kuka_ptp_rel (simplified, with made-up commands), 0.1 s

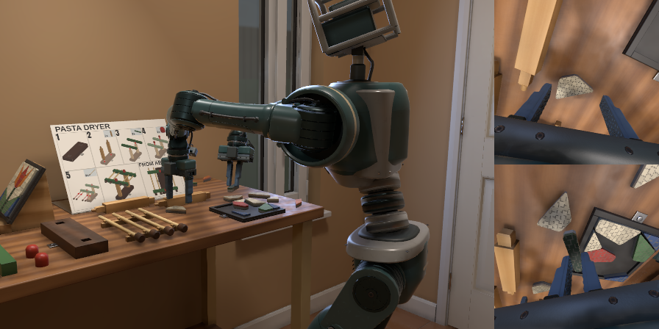R joints 98 38 -108 95 -70 65 -51, 473 -113 74, -6 30 -95, -98 -21 0, 16. L joints 96 9 -113 62 -74 74 -50, 564 56 50, 0 0 -100, -99 15 0, 75. Torso joints 391. Base. Camera -357 1195 405, 50 -85 -17, -86 -51 0

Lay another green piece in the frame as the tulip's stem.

R: PTP_REL {A1 -0.20, A2 -0.28, A3 0.38, A4 1.52, A5 -0.16, A6 0.50, A7 -2.10}
R: GRIP(0.0)
L: PTP_REL {A1 0.02, A2 0.00, A3 0.00, A4 0.05, A5 -0.01, A6 0.00, A7 0.05}
